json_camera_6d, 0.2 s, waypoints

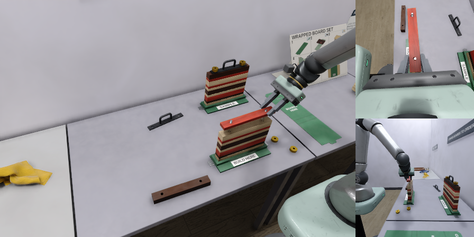R 330 -33 855, -64 70 32, -39 -65 65, 29. Camera 777, -1 -74 -68
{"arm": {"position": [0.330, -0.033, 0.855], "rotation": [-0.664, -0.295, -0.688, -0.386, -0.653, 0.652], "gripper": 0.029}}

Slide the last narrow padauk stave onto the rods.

{"arm": {"position": [0.330, -0.032, 0.856], "rotation": [-0.663, -0.295, -0.688, -0.386, -0.652, 0.652], "gripper": 0.001}}
